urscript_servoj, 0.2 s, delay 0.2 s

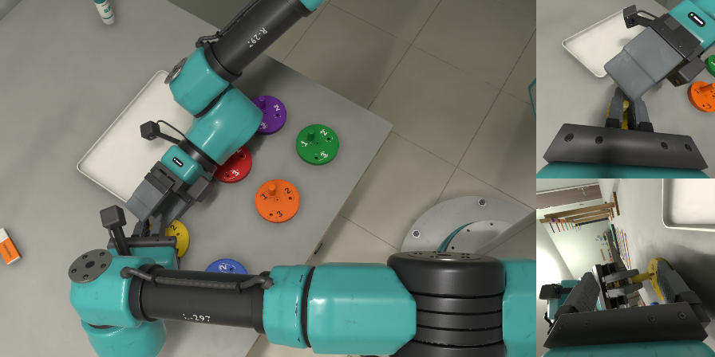R joints -6 67 66 103 33 -53, 833 55 68, 64 73 -25, -13 -21 -97, 89. L joints -1 73 36 39 73 80, 832 78 62, 2 -84 -54, -100 -3 0, 11. Camera 645 306 819, 1 -38 -93, -100 0 -1
servoj([-0.1026, 1.1781, 1.1471, 1.8029, 0.5794, -0.9241]) # right
rq_move(15) # right
servoj([-0.0168, 1.2810, 0.6313, 0.6865, 1.2708, 1.3881]) # left
rq_move(226) # left

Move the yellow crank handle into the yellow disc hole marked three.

servoj([-0.0999, 1.1934, 1.1417, 1.8030, 0.5655, -0.9437]) # right
rq_move(0) # right
servoj([0.0261, 1.2408, 0.6965, 0.6859, 1.2778, 1.3393]) # left
rq_move(255) # left
